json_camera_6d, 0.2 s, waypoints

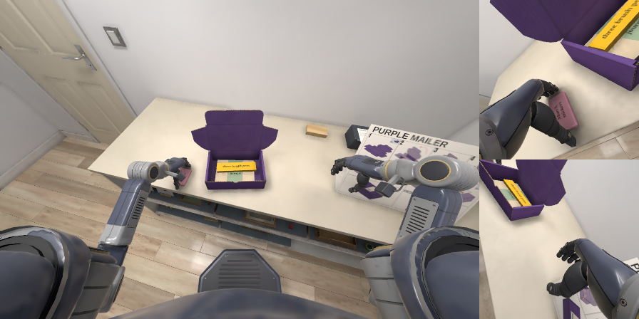R 357 72 550, 0 59 81, -42 -73 53, 60, tips 15 10 125, 21 85 126, 4 84 125, -12 85 122, -27 87 110. L -259 74 732, 0 59 81, -23 79 -57, 96, tips 15 13 123, 21 -106 124, 4 -107 125, -12 -107 121, -27 -102 104. Base. Head 0 54. Camera 651, 0 -59 -81
{"right": {"position": [0.357, 0.072, 0.550], "rotation": [-0.906, 0.346, -0.245, -0.424, -0.733, 0.532], "gripper": 0.060, "thumb": [0.015, 0.010, 0.125], "index": [0.021, 0.085, 0.126], "middle": [0.004, 0.084, 0.125], "ring": [-0.012, 0.085, 0.122], "little": [-0.027, 0.087, 0.110]}, "left": {"position": [-0.259, 0.074, 0.732], "rotation": [0.973, 0.188, -0.136, -0.232, 0.785, -0.574], "gripper": 0.096, "thumb": [0.015, 0.013, 0.123], "index": [0.021, -0.106, 0.124], "middle": [0.004, -0.107, 0.125], "ring": [-0.012, -0.107, 0.121], "little": [-0.027, -0.102, 0.104]}, "base": [0.000, 0.000, 0.000], "head": [0.000, 0.941]}

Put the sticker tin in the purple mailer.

{"right": {"position": [0.357, 0.072, 0.549], "rotation": [-0.907, 0.341, -0.249, -0.422, -0.735, 0.531], "gripper": 0.060, "thumb": [0.015, 0.009, 0.124], "index": [0.021, 0.085, 0.126], "middle": [0.004, 0.084, 0.125], "ring": [-0.012, 0.086, 0.122], "little": [-0.027, 0.086, 0.110]}, "left": {"position": [-0.259, 0.074, 0.732], "rotation": [0.971, 0.194, -0.141, -0.240, 0.784, -0.573], "gripper": 0.083, "thumb": [0.015, 0.001, 0.125], "index": [0.021, -0.095, 0.126], "middle": [0.004, -0.095, 0.126], "ring": [-0.012, -0.095, 0.121], "little": [-0.027, -0.090, 0.109]}, "base": [0.000, 0.000, 0.000], "head": [0.001, 0.939]}
